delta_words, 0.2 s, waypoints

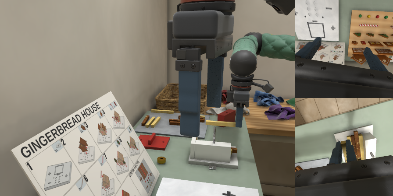R 313 332 904, 0 100 0, -27 0 -96, 12. L 71 106 340, 0 100 0, -43 0 -90, 110. Base. Camera 453, 0 25 97, 100 2 0

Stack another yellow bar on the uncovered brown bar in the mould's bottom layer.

R right 11 down 56 near 26 tipaway 0 close 1 L right 0 tipaway 0 B500501501
